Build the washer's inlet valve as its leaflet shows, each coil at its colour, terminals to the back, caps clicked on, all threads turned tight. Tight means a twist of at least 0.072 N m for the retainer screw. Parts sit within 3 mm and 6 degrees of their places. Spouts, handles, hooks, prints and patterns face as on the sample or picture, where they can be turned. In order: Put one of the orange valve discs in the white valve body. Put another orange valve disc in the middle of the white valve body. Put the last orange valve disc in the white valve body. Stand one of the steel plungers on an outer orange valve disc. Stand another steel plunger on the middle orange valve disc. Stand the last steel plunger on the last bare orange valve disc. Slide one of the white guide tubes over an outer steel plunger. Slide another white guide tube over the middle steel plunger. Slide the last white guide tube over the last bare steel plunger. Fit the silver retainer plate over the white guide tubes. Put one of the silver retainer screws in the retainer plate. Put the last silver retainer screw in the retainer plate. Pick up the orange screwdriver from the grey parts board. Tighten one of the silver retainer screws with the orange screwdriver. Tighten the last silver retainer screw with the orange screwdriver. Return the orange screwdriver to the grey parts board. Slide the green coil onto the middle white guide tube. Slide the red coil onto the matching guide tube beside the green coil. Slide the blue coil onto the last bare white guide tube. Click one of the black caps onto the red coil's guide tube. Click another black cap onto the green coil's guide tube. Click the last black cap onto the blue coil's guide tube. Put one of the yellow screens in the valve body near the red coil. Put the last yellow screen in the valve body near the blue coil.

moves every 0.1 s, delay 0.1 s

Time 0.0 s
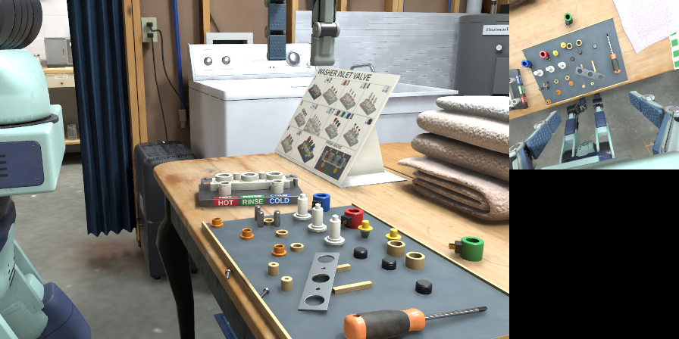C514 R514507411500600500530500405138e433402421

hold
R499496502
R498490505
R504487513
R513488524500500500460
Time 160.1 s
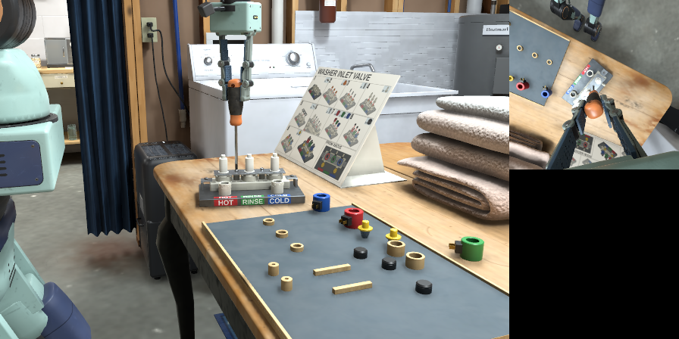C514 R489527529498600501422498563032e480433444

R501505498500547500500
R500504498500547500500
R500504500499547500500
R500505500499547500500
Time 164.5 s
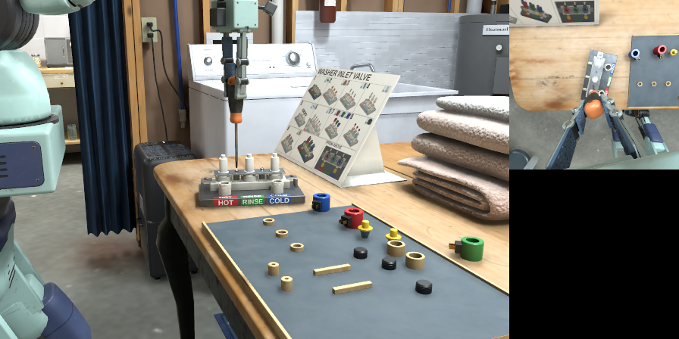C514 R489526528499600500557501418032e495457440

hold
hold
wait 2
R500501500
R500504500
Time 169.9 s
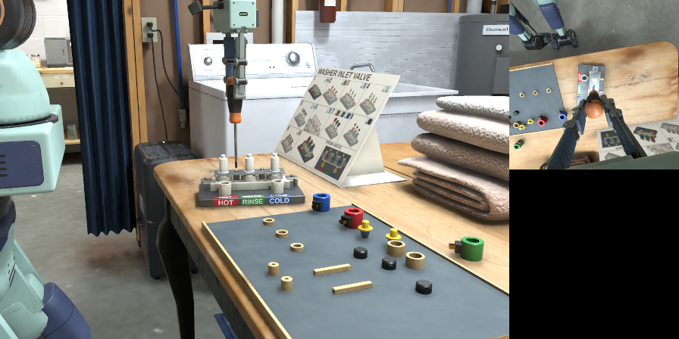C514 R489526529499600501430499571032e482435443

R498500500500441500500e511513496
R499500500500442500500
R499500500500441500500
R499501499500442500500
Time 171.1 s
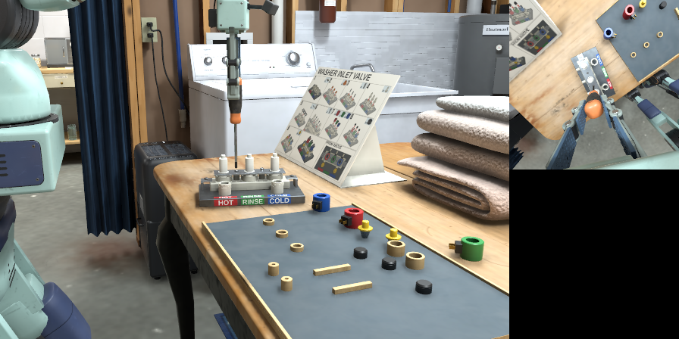C514 R489526528499600501517501401032e495455439

R499500500500469499500
R499500500500483499500
R500500500500492500500
R500500500500497500500
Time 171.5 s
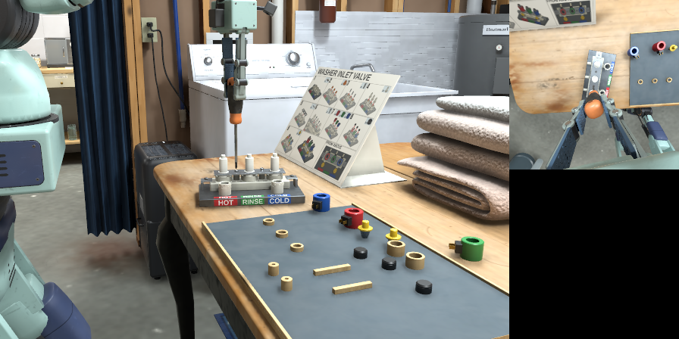C514 R488526527499600501554501416032e496457439

hold
hold
R500499500500500500500
hold
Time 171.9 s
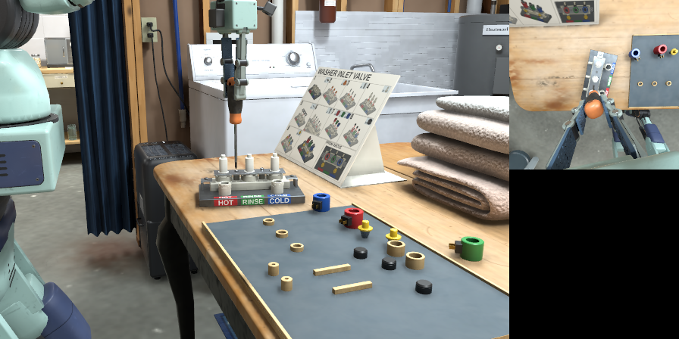C514 R489526527499600501556501417032e496457439

hold
R500500500
R500502500
R500504500
R500505500
R501505500500502500500
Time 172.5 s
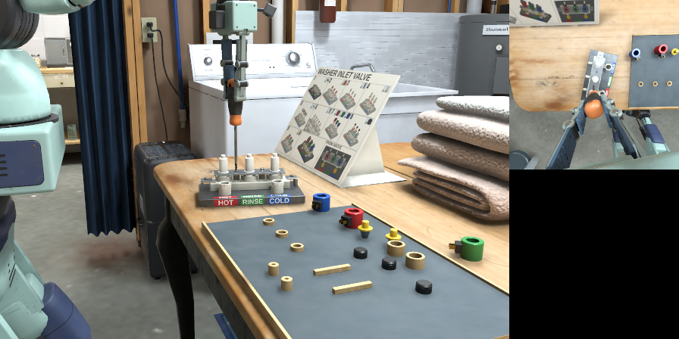C514 R489527527499600501556501417032e496458439

R500505500500511500500
R501506500500522501500
R501505500500534501500
R501505500500543501500
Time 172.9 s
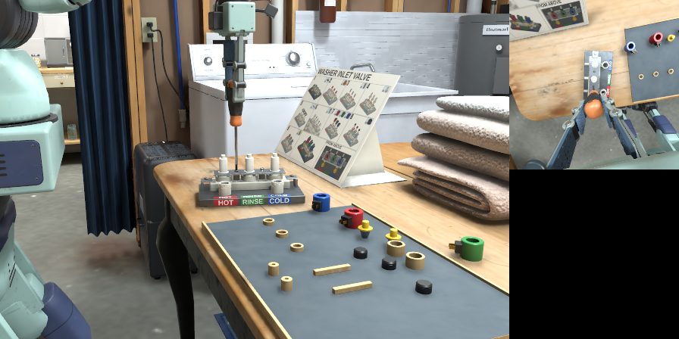C514 R489527527499600501528502404032e495455439

R499505502499546500500
R499505501499548500500
R499505500500548500500
R500505500500547500500
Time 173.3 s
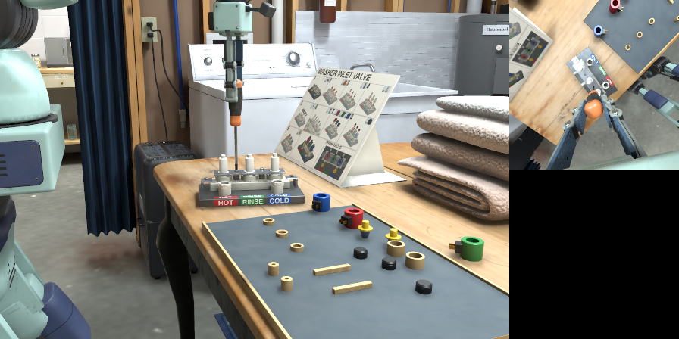C514 R488527528499600501460501408032e492449440

R500504500500547500500
R500504501499547500500
R500504501499547500500
R500504501499542500500
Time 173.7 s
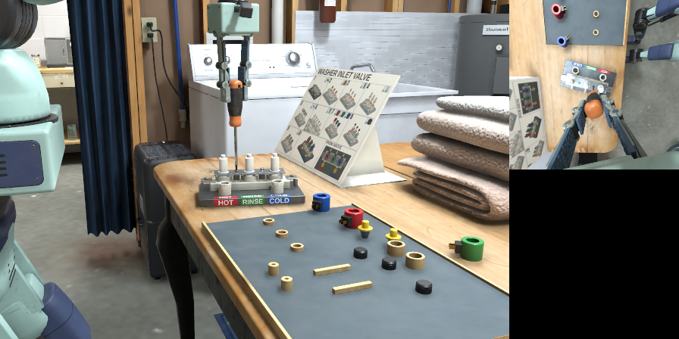C514 R488527528499600501410500456032e488442441

R500504499500535500500
R500505499500531500500
R502505500499531501500
R502505500499531501500
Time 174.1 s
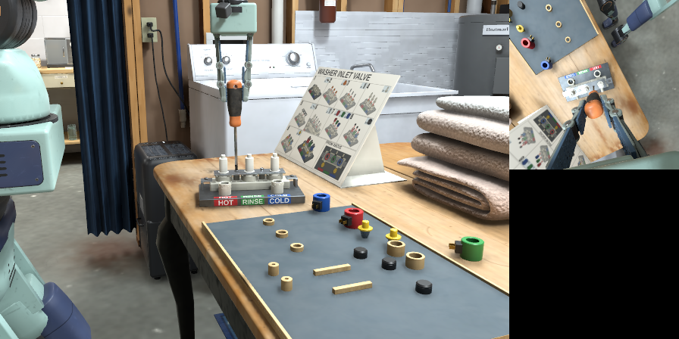C514 R488527529499600501400499503032e484438442

R500504500499531500500
R500504500499530500500
R500504500499530500500
R500505498500531500500
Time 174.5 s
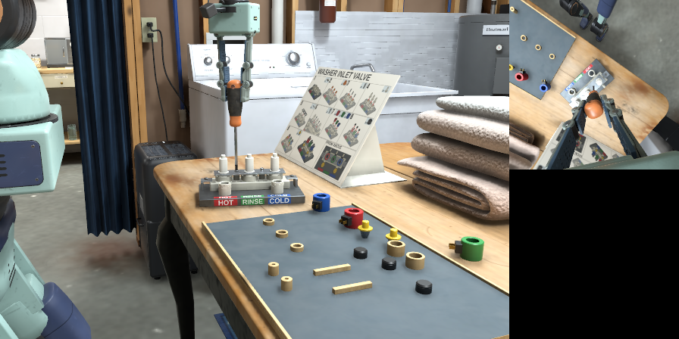C514 R489527529499600501414499552032e481434444

R500505498500530500500
R502504500499524501500
R501505500499516501500
R500505500499512500500
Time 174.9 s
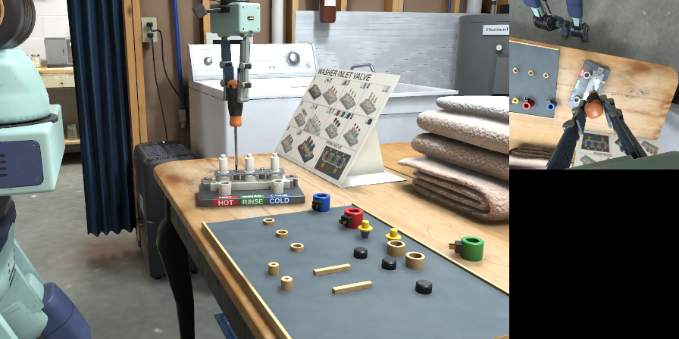C514 R489528529499600501433498574032e479432444

R500504498500511500500
R500504500499511500500
R500504500499511500500
R500505500499511500500
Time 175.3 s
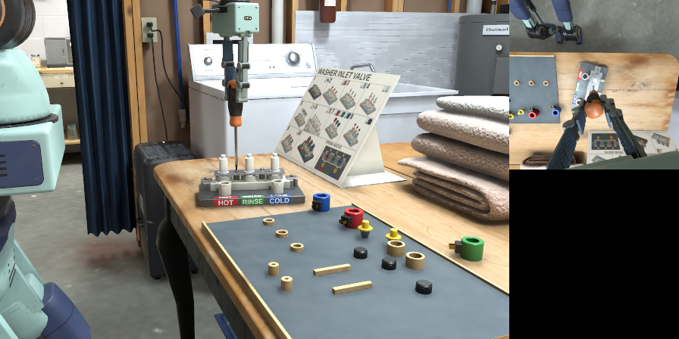C514 R489528529499600501445499583032e477430445

R500505499500511500500
R500504499500511500500
R501504499500510501500
R501505500499510501500
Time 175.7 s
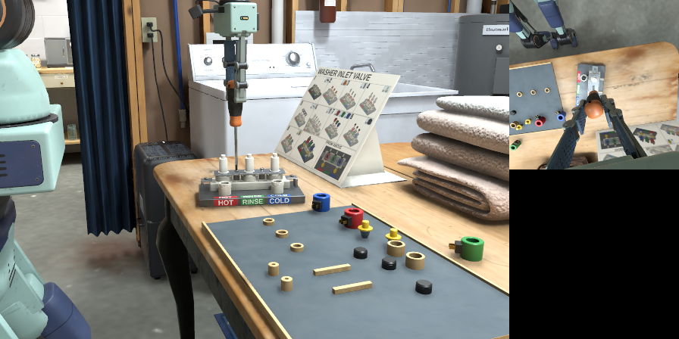C514 R489528529499600501458498591032e476429445

R500505500499511500500
R500504499500511500500
R500504499500511500500
R500505499500511500500
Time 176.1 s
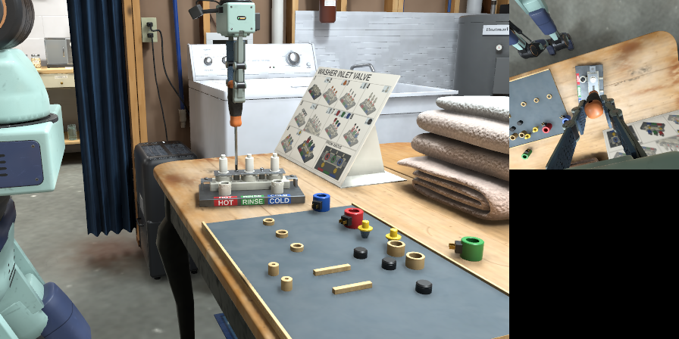C514 R489528529499600501472498596032e475428446

R500505500499511500500
R500504500499511500500
R501504499500511501500
R500505499500511500500
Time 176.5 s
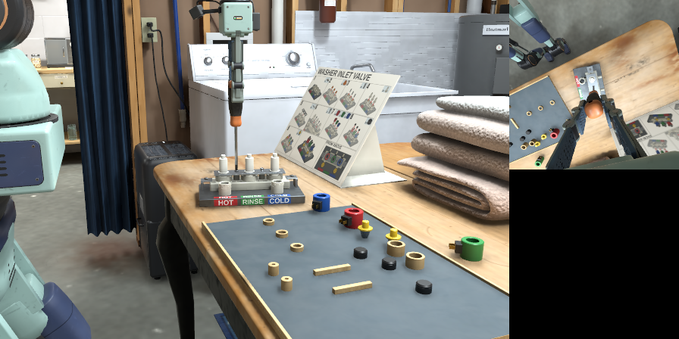C514 R489528529499600501487499599032e473427447

R500504499500511500500
R500500500500499500500
hold
hold
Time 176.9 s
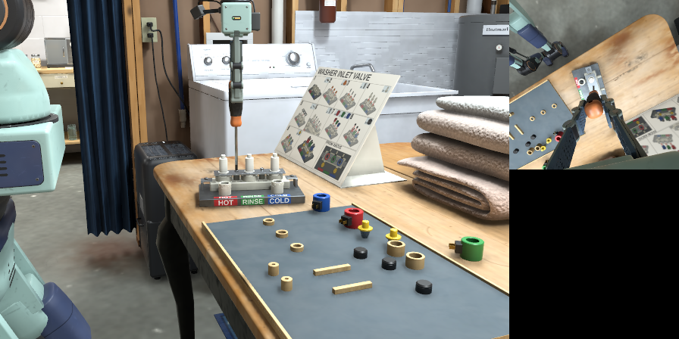C514 R489528528499600501489498599032e473427446

hold
hold
R500497500
R500494500
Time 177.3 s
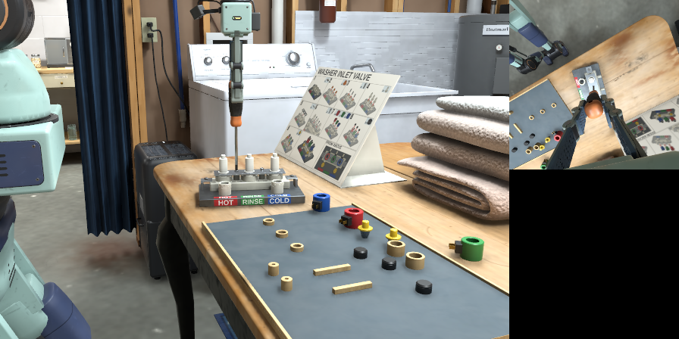C514 R489527528499600501489499599032e473427446

R500491500
R500489501500498500500
R501486500500488500500
R501484500500476500500
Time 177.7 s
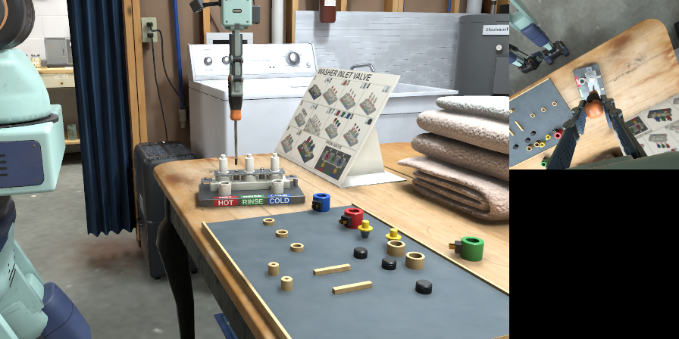C514 R489522528499600501481498598032e472426445

R500484500500462500500
R500484501500451500500
R500484500500446499500
R502485500500445499500
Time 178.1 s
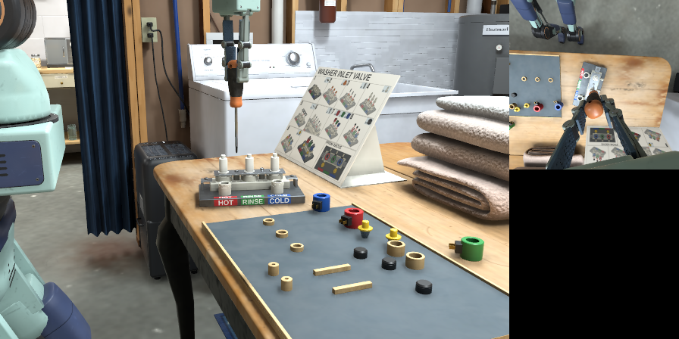C514 R489515529499600501424498565032e476428442

R508488501500445500500
R512491501500445500500
R515495501500445500500
R514497501500444499500
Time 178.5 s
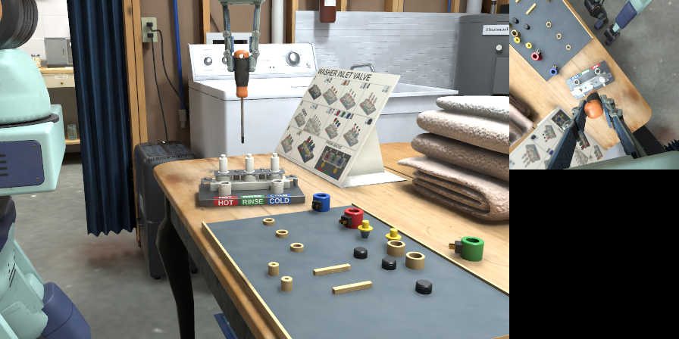C514 R494511529499600501401499488032e482435441

R514501502500444499500e516522500
R514503501500445499500
R515507501500444500500
R512510501500445500500
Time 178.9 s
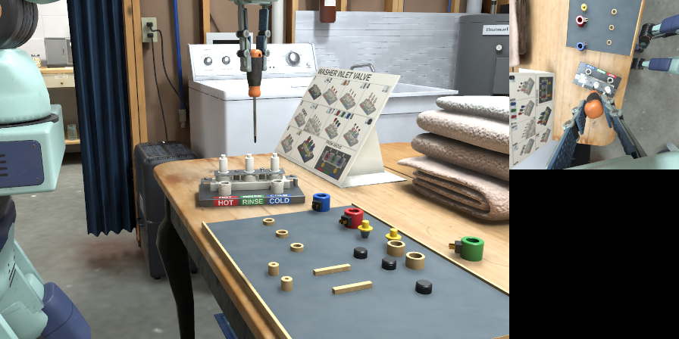C514 R500512529499600501442500418032e489444441

R507514500500444499500
R504515498501445499500
R503516499500445500500
R502516500500445500500e510522500
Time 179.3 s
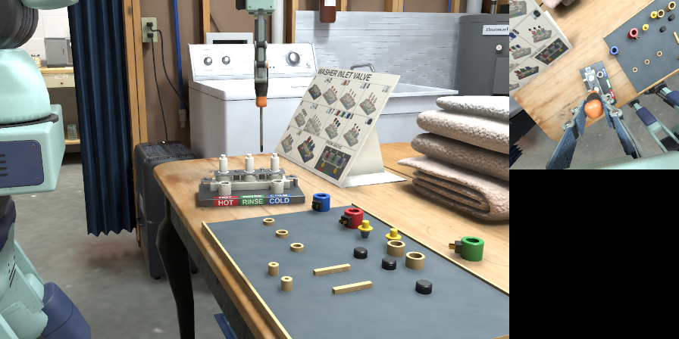C514 R503519529499600501522502403032e493453441

R499513500500445499500e509520500
R500509500500447499500
R501504500500458500500
R500502500500471500500
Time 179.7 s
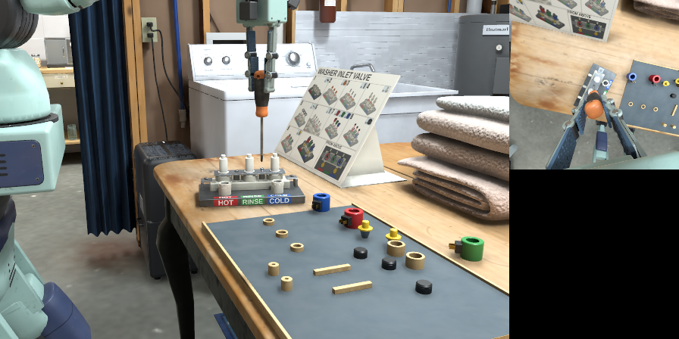C514 R503523529499600501582502443032e496460441

R500500500500484500500
R500500500500493500500
R500500501500497500500
R500500500
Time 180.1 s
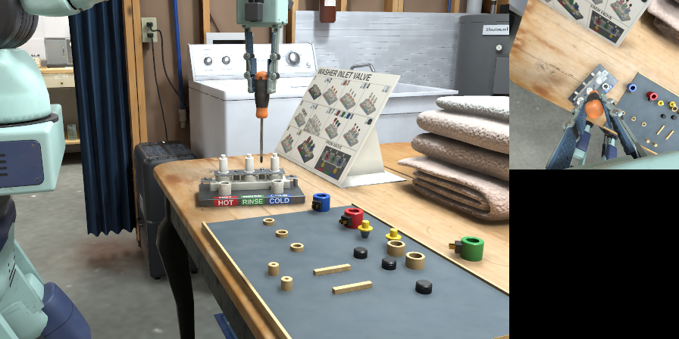C514 R503523529499600501590502457032e496460441

hold
hold
R500501500
R501505500
R501508500
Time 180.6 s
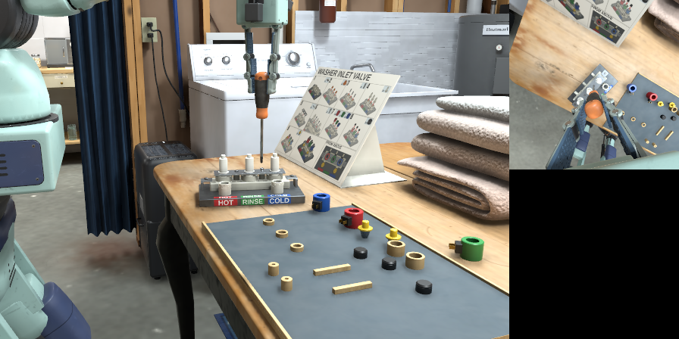C514 R504524529499600501590502457032e497461441

R500509500
R500508500
R500507499
R500507500500506500500
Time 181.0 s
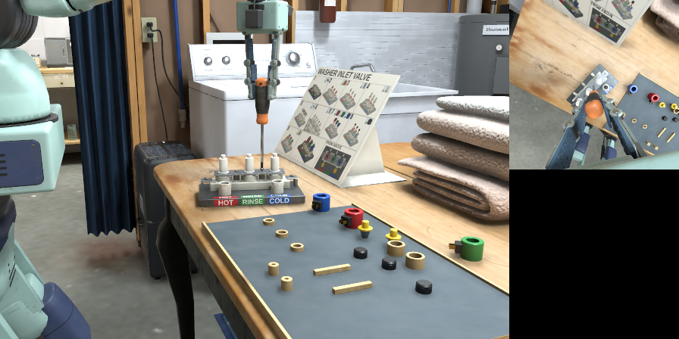C514 R503526529499600501591501458032e497462441

R499507500500516500500
R501506500500528501500
R500505500500538501500
R500505500500545501500
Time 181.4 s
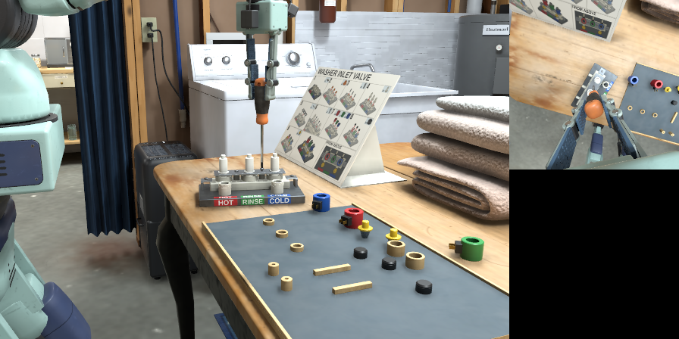C514 R503526529499600502568502426032e496459440

R499505500500547500500
R500505500500548501500
R501505501499548501500
R501505501499547501500
